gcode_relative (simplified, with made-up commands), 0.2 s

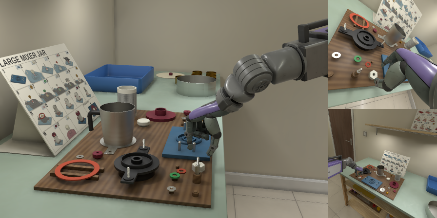R 619 164 71, 0 0 -100, 87 -49 0, 21, tips 15 19 122, 15 76 123, 6 36 87, -9 31 78, -19 33 71. Base. Camera 600 928 406, 14 -94 -30, -99 -15 2

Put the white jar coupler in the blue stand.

G91 G1 X0.3 Y-3.5 Z-14.5 A0.0 B0.0 C-0.6 S22.0
